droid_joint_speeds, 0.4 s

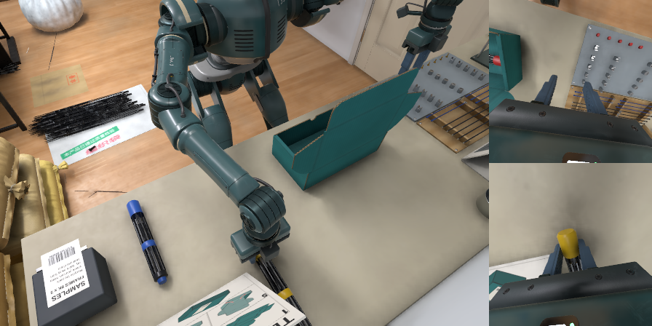R joints 92 28 -99 41 -83 86 -167, 629 -313 28, 0 0 -100, 1 100 0, 29. L joints 110 64 -93 105 -78 102 -138, 425 320 160, 0 0 -100, -1 100 0, 50. Torso joints 192. Base. Camera 819 -449 666, -53 29 -80, 50 87 -1

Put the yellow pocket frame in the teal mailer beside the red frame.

[0.40, 0.53, -0.11, 1.05, 0.10, 0.16, 0.50, 0.81, 0.00, 0.00, 0.00, 0.00, 0.00, 0.00, 0.00, 0.54, 0.001, 0.000, 0.000, 0.000]
